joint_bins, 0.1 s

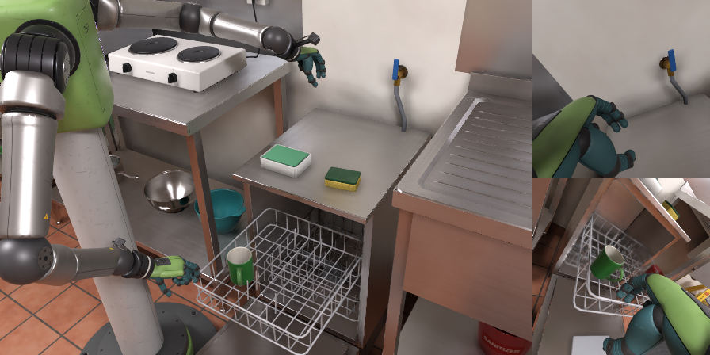R joints -15 41 -64 92 -67 -37 102, 204 -170 407, 18 2 -98, 92 35 18, 64, tips 15 7 124, 24 87 125, 6 86 125, -10 40 66, -21 39 59. L joints 71 30 -81 82 23 -88 112, 704 212 803, 33 0 -94, -57 -80 -20, 35, tips 15 -22 124, 23 -71 125, 6 -72 125, -10 -40 66, -22 -39 60. Camera 346 -1115 1361, 11 82 -56, 98 -17 -7

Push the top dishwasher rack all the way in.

128 125 127 117 117 132 139 171 128 128 128 128 128 128 128 128 128 128 128 128 128 128 128 128 128 128 128 128 128 128 93 128 128 128 128 128 128 128 128 128 128 128 128 128 128 128
